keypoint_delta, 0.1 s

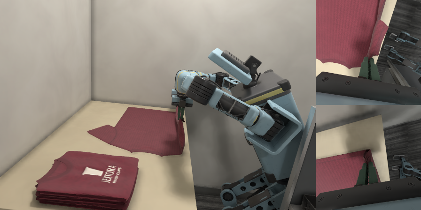R 197 547 1694, 0 100 1, 100 0 -7, 4. L 162 456 1203, 0 100 0, 100 0 -7, 3. Base. Camera 617, 3 31 95, 100 -9 0

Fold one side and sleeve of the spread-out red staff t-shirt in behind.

R490502500496500501505500501 L465503503493500501502500500 B500500500
